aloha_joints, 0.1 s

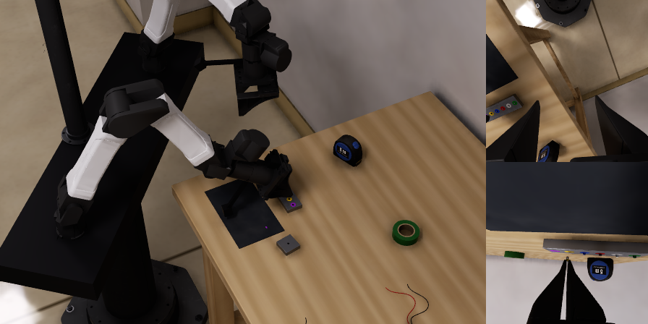R joints 27 32 118 -27 90 0, 516 -62 34, 74 39 -54, -46 89 0, 2. L joints 27 21 87 70 91 46, 354 119 141, 4 1 -100, -32 95 -1, 75. Camera 765 -1341 1497, -19 67 -72, 97 24 -3
[0.473, 0.371, 1.514, 1.225, 1.594, 0.799, 1.00, 0.479, 0.551, 2.067, -0.475, 1.566, 0.000, 0.03]

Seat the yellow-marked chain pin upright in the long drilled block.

[0.473, 0.371, 1.514, 1.225, 1.594, 0.799, 1.00, 0.477, 0.561, 2.071, -0.485, 1.551, -0.003, 0.00]
